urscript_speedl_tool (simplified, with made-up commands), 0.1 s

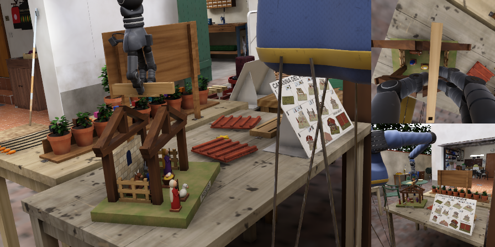R -150 217 1260, 2 100 5, 32 -5 95, 11, tips 0 -18 175, 15 16 177, -15 16 178. Base. Camera 554, -2 26 96, 100 9 0

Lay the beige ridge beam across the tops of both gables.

speedl(in_tool([-0.013, -0.088, 0.042, -0.03, 0.03, -0.06]), a=5)
rq_move(255)
set_thumb([0.000, 0.000, 0.000])
set_index([0.000, 0.000, 0.000])
set_middle([0.000, 0.000, 0.000])
set_base([0.000, 0.000, 0.00])
